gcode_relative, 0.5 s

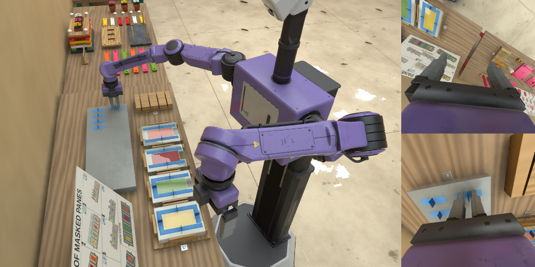R 468 -678 23, 0 0 -100, -96 28 0, 18. L 521 334 423, 0 0 -100, 0 100 0, 94. Base. Camera 765 673 1054, -38 -63 -68, -87 49 2

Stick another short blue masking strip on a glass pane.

T1 G91 G1 X0.9 Y0.4 Z-5.0 A0.1 B0.2 C0.1 S0.4
